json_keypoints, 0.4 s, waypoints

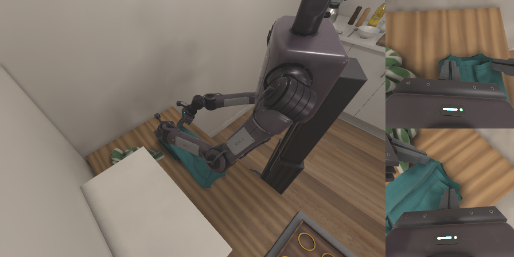R 532 -60 874, 53 22 -82, 38 -92 0, 3. L 602 38 874, 43 -39 -82, -66 -75 0, 5. Base. Camera 193 654 1725, 22 -62 -75, -95 -30 -3
{"right": {"points": [467.9, -86.6, 971.8, 527.5, -49.6, 873.7, 536.3, -70.8, 873.7]}, "left": {"points": [550.7, 84.3, 972.4, 594.2, 28.9, 874.5, 610.5, 47.4, 874.4]}, "base": [0.0, 0.0, 0.000]}

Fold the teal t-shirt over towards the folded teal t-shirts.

{"right": {"points": [472.1, -89.5, 958.7, 532.0, -54.3, 860.4, 539.6, -72.8, 860.4]}, "left": {"points": [554.1, 81.9, 959.5, 597.1, 25.7, 861.7, 614.7, 45.7, 861.6]}, "base": [0.1, 0.1, -0.001]}
